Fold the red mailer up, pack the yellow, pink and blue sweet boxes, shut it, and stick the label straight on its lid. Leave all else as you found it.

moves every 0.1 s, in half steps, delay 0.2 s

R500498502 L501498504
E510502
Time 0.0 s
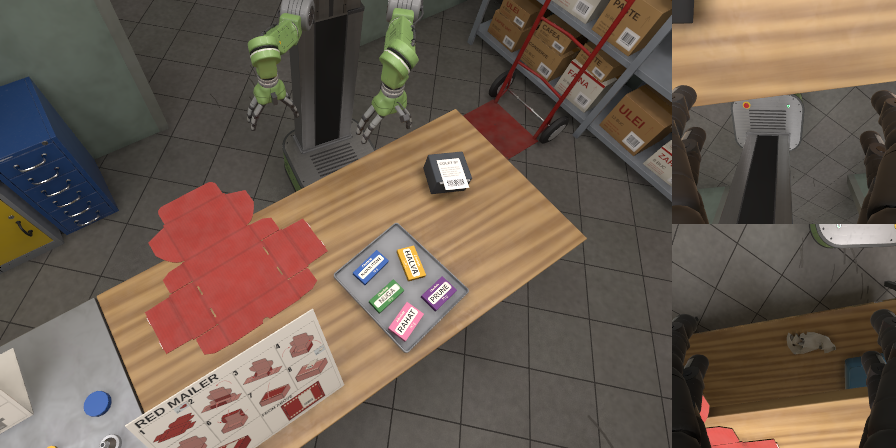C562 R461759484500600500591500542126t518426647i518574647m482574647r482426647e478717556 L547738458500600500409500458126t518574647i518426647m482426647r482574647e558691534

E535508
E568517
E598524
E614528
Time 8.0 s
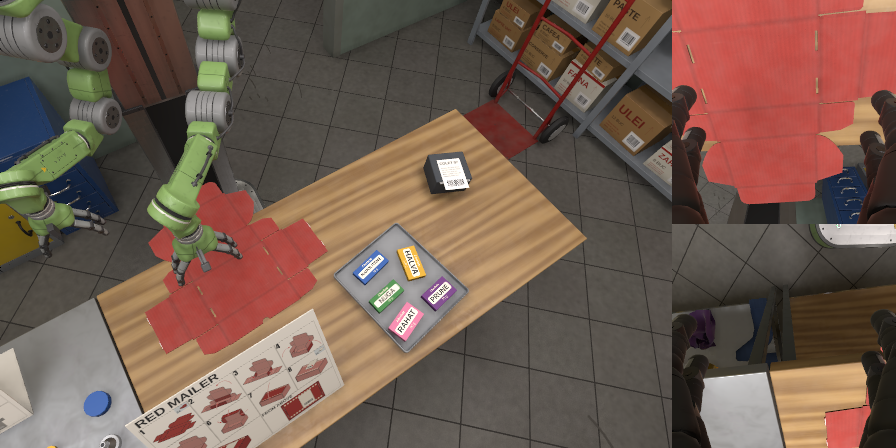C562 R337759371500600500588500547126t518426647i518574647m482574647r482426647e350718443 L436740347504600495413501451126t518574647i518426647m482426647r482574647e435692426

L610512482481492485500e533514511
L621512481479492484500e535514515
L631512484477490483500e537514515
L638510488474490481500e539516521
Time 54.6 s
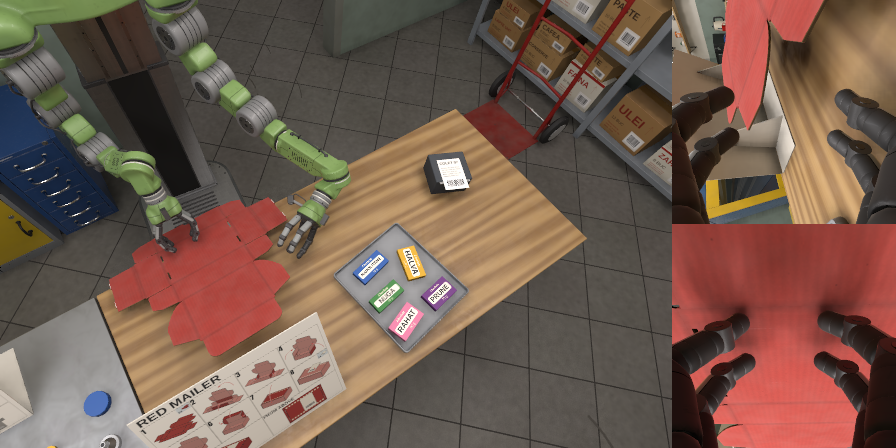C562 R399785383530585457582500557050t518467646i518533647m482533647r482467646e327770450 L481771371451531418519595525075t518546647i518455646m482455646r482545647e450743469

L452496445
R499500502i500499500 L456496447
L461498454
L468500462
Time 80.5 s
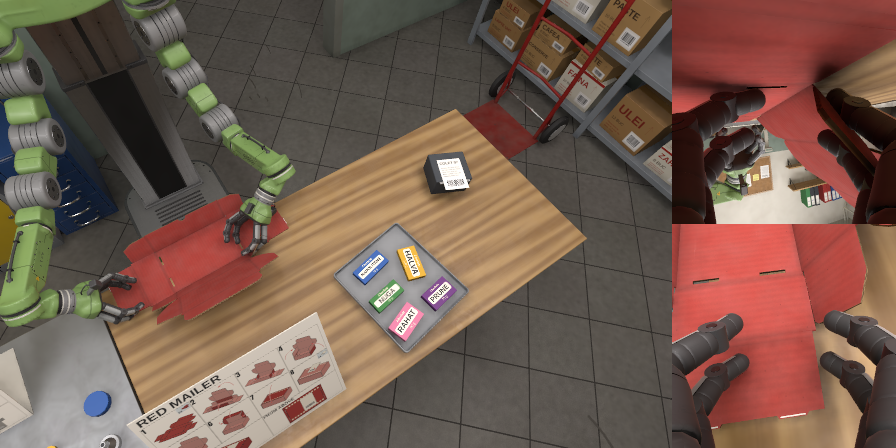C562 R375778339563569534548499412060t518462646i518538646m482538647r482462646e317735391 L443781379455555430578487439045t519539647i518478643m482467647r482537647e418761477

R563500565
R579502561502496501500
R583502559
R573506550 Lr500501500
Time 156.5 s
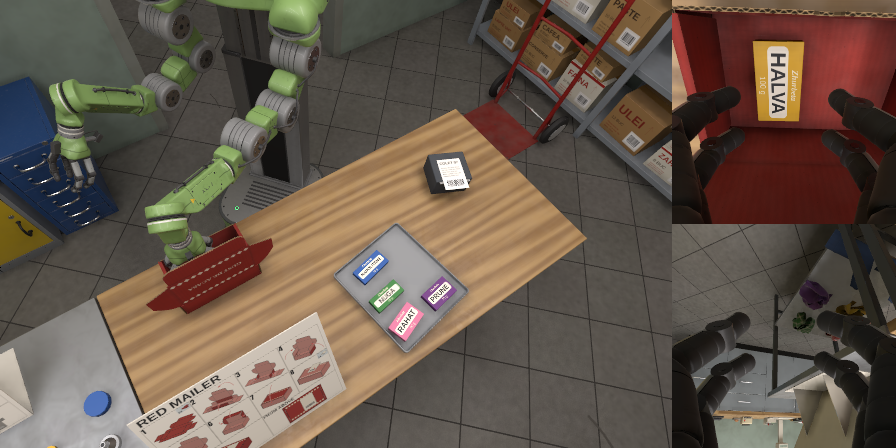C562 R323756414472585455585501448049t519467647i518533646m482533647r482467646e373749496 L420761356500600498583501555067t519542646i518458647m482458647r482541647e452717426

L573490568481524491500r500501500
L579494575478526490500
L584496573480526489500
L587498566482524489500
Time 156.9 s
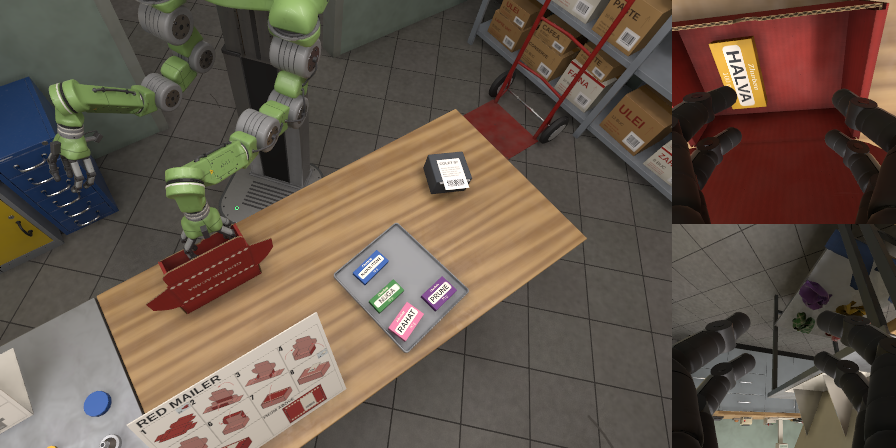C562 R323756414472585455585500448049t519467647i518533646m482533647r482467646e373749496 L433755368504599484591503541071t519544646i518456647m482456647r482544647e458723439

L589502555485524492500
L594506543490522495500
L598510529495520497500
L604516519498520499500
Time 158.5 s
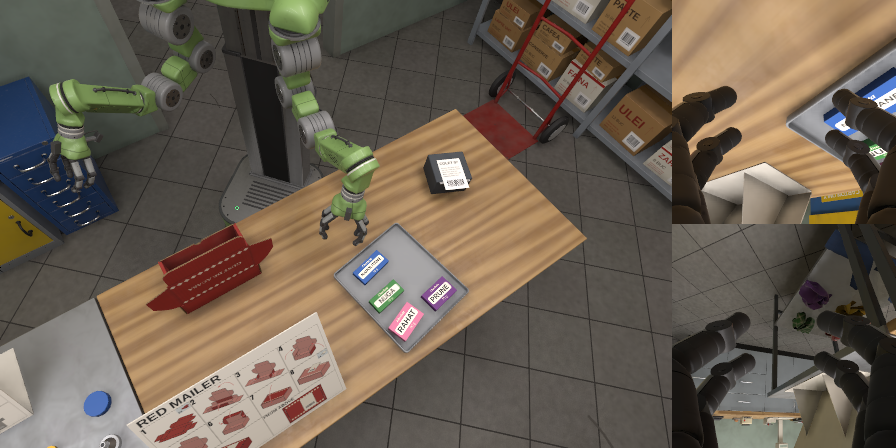C562 R323756414472585455585500448049t519467647i518533646m482533647r482467646e373749496 L520765382486595473598509484071t519544646i518456647m482456647r482544647e497745460

L600494472506518492500
L599488466505520490500
L598486464505520488500
L597482463504520486500
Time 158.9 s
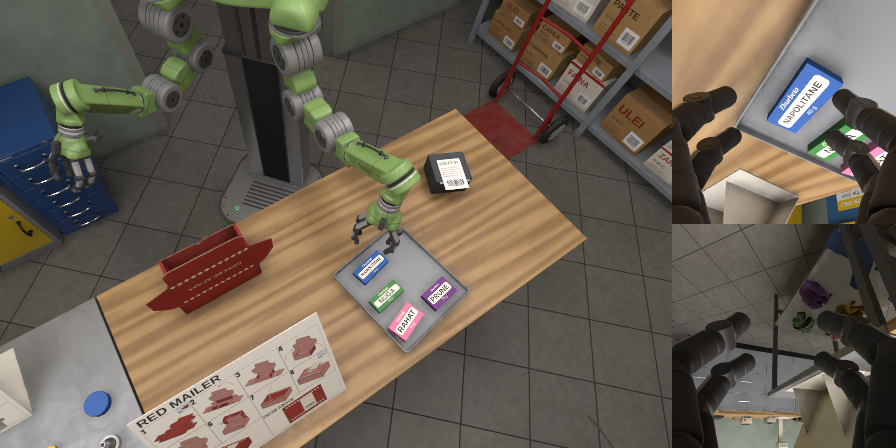C562 R324756414472585455585501448049t519467647i518533646m482533647r482467646e373749495 L543765377485597479595508470071t519544646i518456647m482456647r482544647e510735450

L597482461506520486500
L596480459507520488500
L576482467503516489500
L537488485500508492500
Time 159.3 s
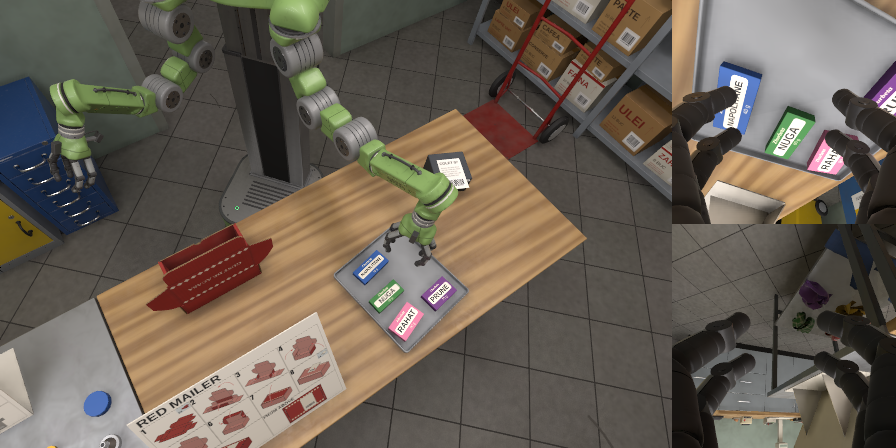C562 R324756414472585455585501448049t519467647i518533646m482533647r482467646e373750495 L565762369489599487589504455071t519544646i518456647m482456647r482544647e524725437

hold
hold
hold
hold
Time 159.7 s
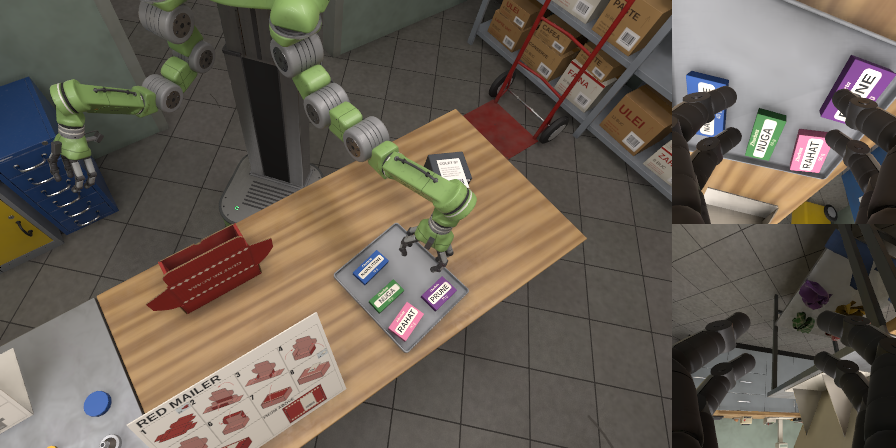C562 R324756414472585455585501448049t519467647i518533646m482533647r482467646e373750495 L573760366492599488587501450071t519544646i518456647m482456647r482544647e531718431

hold
L498500501
L496498501
hold
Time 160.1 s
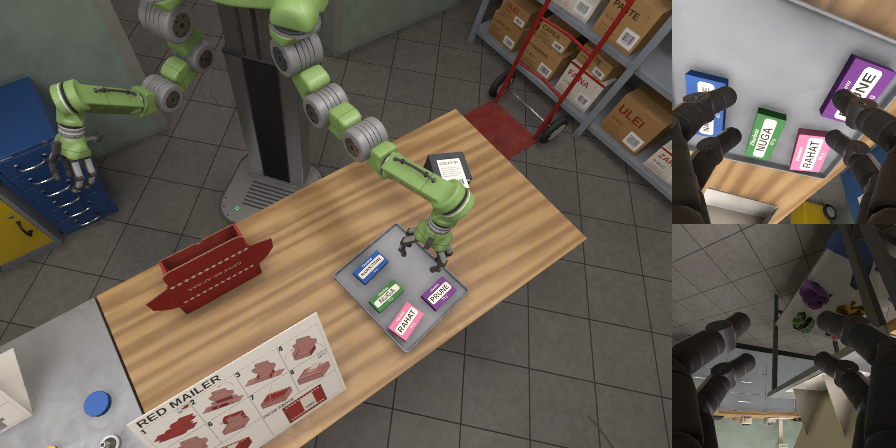C562 R324756414472585455585501448049t519467647i518533646m482533647r482467646e373750495 L573761365492599488587501450071t519544646i518456647m482456647r482544647e530718431

hold
hold
L499498502
B506506495
B517516486
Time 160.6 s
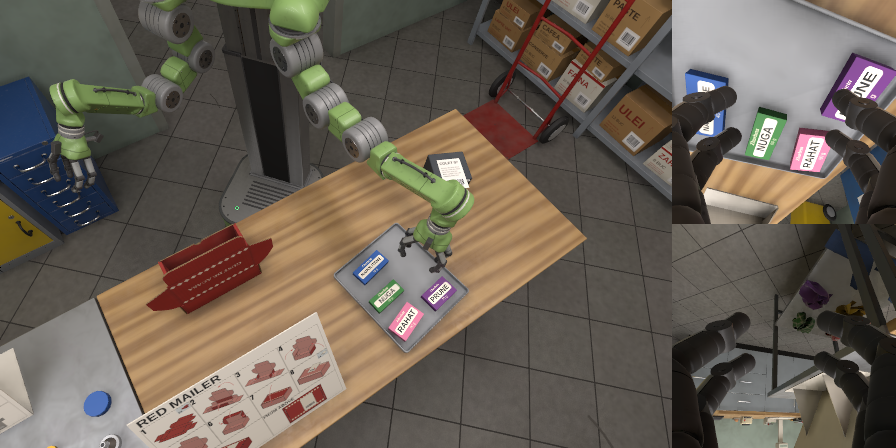C562 R324756414472585455585501448049t519467647i518533646m482533647r482467646e373750495 L572761365493599488587500450071t519544646i518456647m482456647r482544647e530718431

B528526477
B534532472
B535533472
B530528476
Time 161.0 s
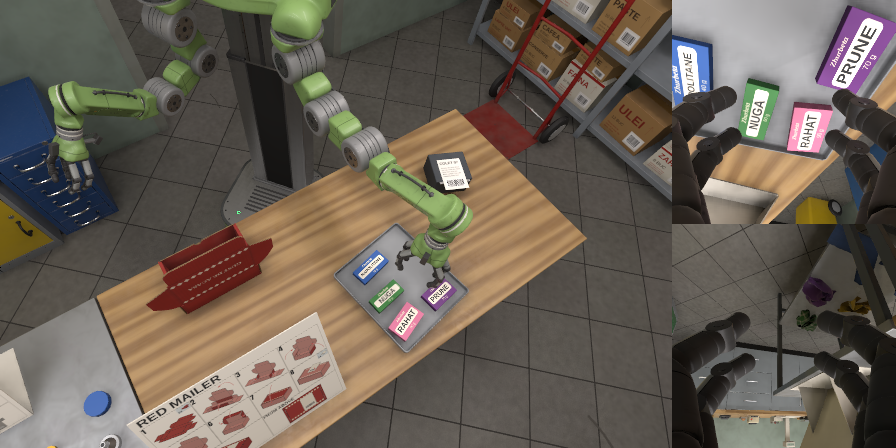C562 R323756411470585456583500444049t519467647i518533646m482533647r482467646e375750490 L569759350492599487584500446071t519544646i518456647m482456647r482544647e531718420

B519518485
B506507494
hold
hold
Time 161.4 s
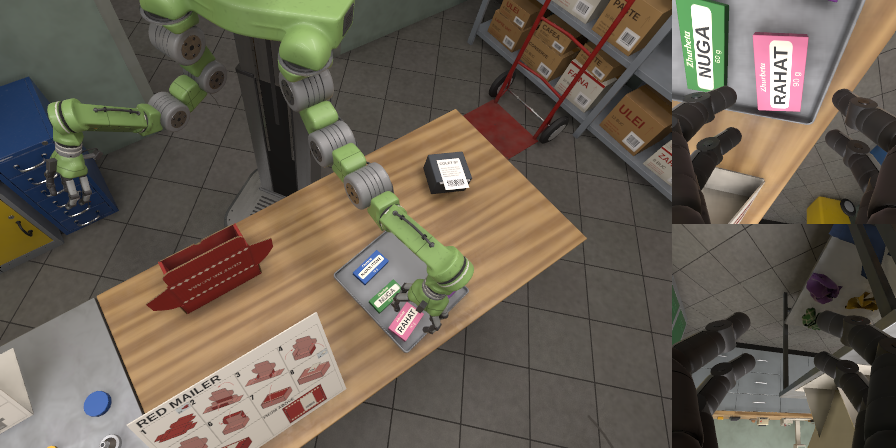C562 R324757401467585459579501439049t519467647i518533646m482533647r482467646e381750479 L566762325491599490581501441071t519544646i518456647m482456647r482544647e531718398

hold
hold
hold
hold
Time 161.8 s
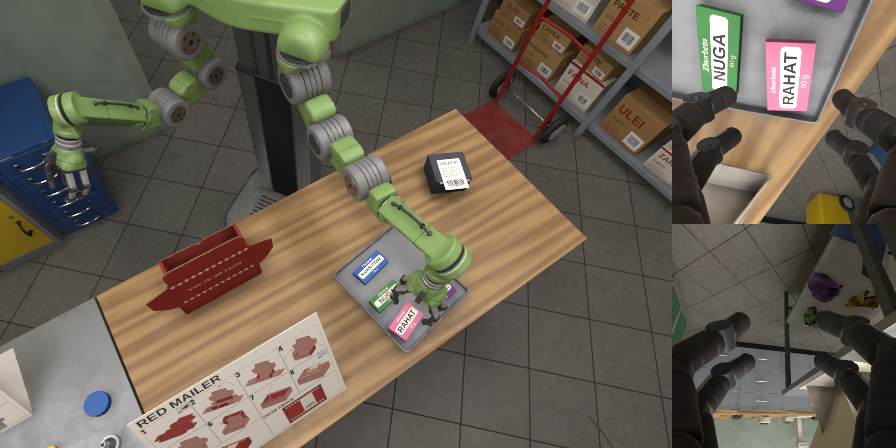C562 R323756405467585458579500439049t519467647i518533646m482533647r482467646e381750479 L565760329491599488581500441071t519544646i518456647m482456647r482544647e531718399

hold
hold
hold
L496528500t500501500i500499500m500499500r500501500
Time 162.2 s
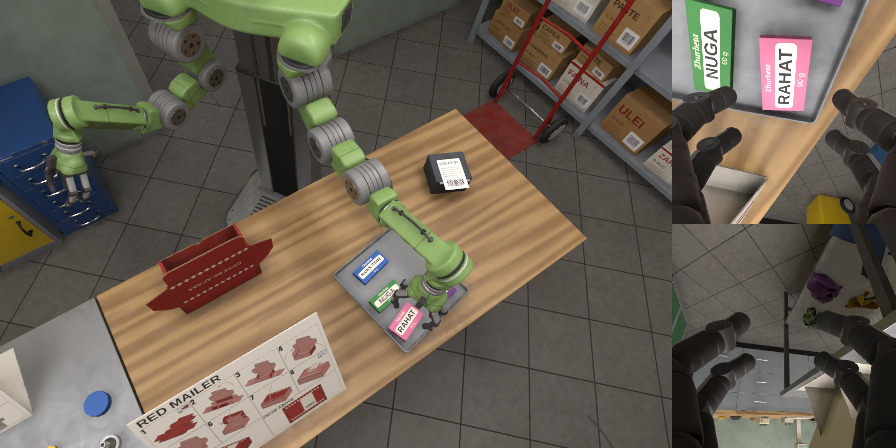C562 R324756404467585458579501439049t519467647i518533646m482533647r482467646e381750479 L565761328491599489581501441071t519544646i518456647m482456647r482544647e531718398

L491558495
L490568496500502500500
L493560499
L494548502
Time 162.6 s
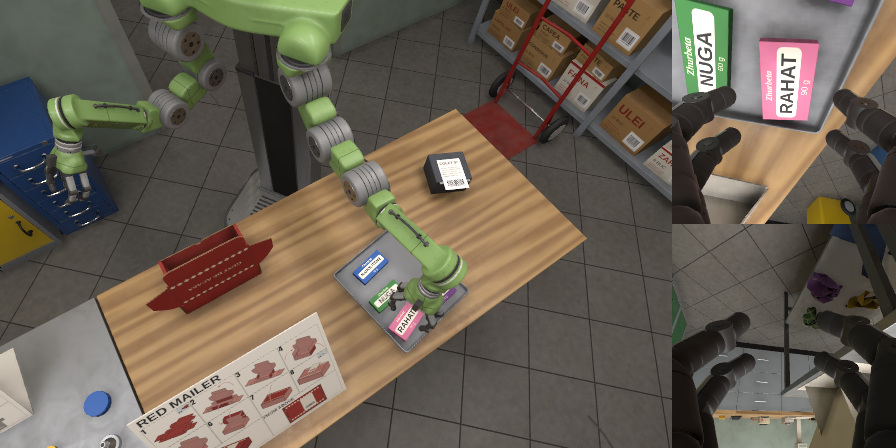C562 R323756404467585458579501439049t519467647i518533646m482533647r482467646e381750479 L564771327491599489580501440073t519545646i518456647m482456647r482544647e530724398

L495538504
L497532503
L499528503499500498500
L498516501
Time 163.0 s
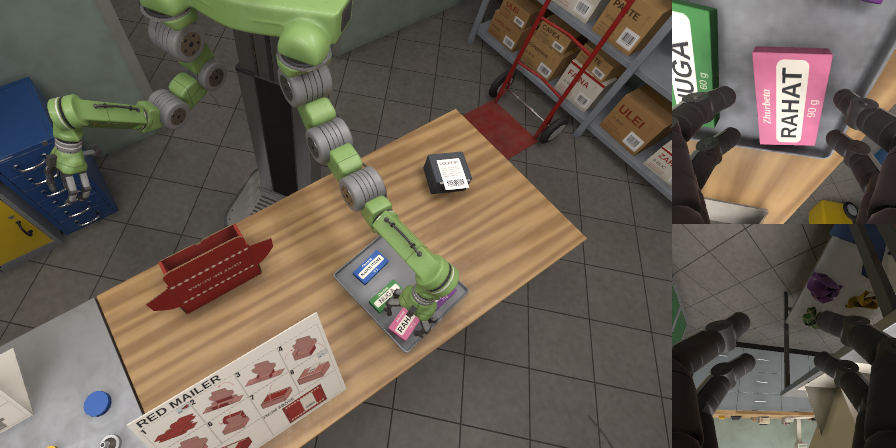C562 R323756404467585458579501439049t519467647i518533646m482533647r482467646e381750479 L563779327491599489580501440073t519545646i518456647m482456647r482544647e529729399

hold
hold
Lt500497500i500503500m500503500r500497500
Lt500494500i500505500m500505500r500495500
hold
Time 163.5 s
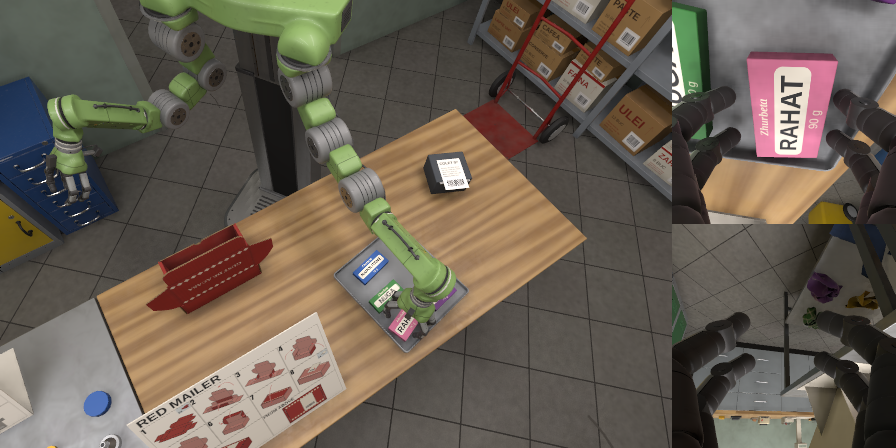C562 R323756404467585458579501439049t519467647i518533646m482533647r482467646e381750479 L563783327492599489580500440073t519545646i518456647m482456647r482544647e529731399

Lt500495500i500505500m500505500r500495500
Lt500495500i500505500m500505500r500495500
Lt500495500i500505500m500505500r500495500
Lt500495500i500505500m500505500r500495500
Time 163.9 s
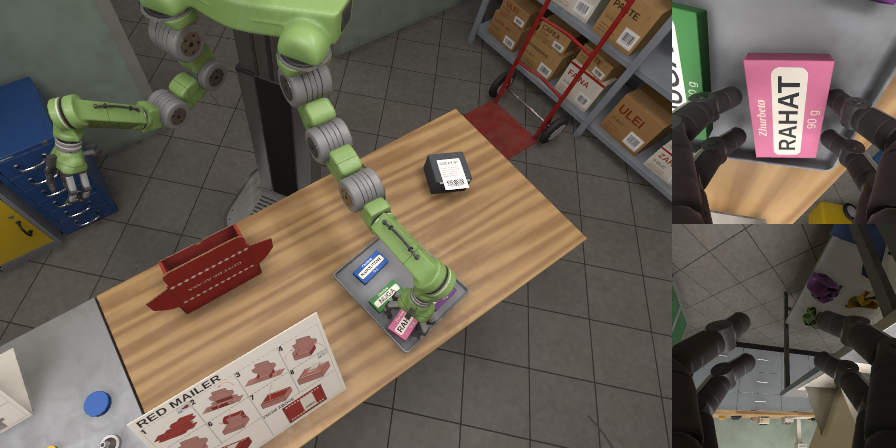C562 R323756404467585458579501439049t519467647i518533646m482533647r482467646e381750479 L563783327492599489580500440061t519538646i518461647m482461647r482539647e529731399

Lt500499500i500501500m500505500r500495500
Lt500499500i500502500m500502500r500498500
Lt500495500i500508499m500507499r500493499
Lt500491499i500514498m500512498r500488498
Lt500490498i500515497m500514497r500486497
Lm500514497
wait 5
L500496504
hold
hold
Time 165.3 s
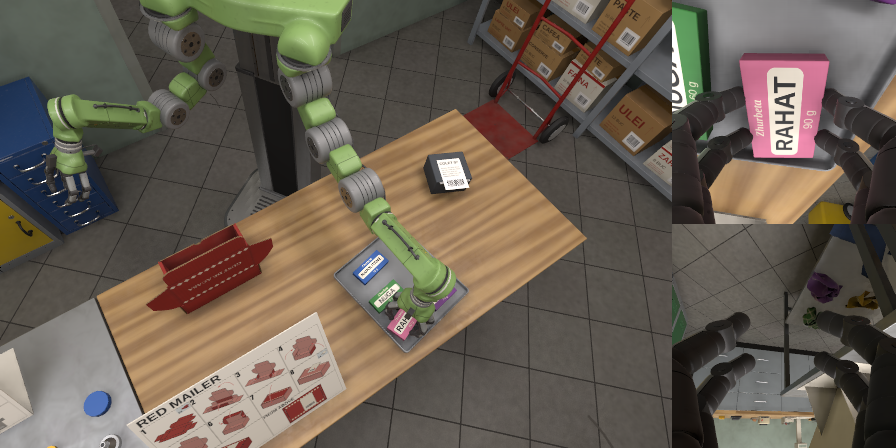C562 R323756404467585458579501439049t519467647i518533646m482533647r482467646e381750479 L563783327492599489580500440052t519534646i518465647m482466646r482534646e529731399

hold
L500456504
L500414506
L504390509
L505396511
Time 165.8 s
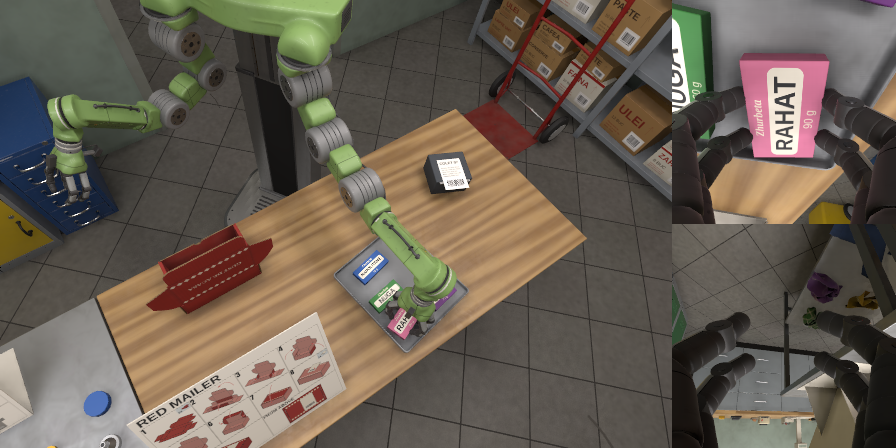C562 R324756404467585458579501439049t519467647i518533646m482533647r482467646e381750479 L564780327492599489580500440052t519534646i518465647m482466646r482534647e529730399

L504432509
L500476506
hold
hold
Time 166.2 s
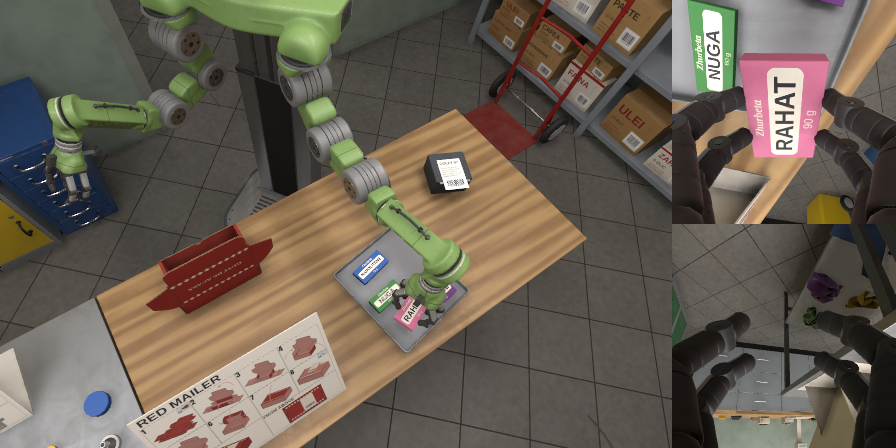C562 R323756404467585458579501439049t519467647i518533646m482533647r482467646e381750479 L565760328492599488580499440052t519534646i518465647m482466646r482534647e530719399

L499496503 B500499501
B494494506
B483483516
B472472526
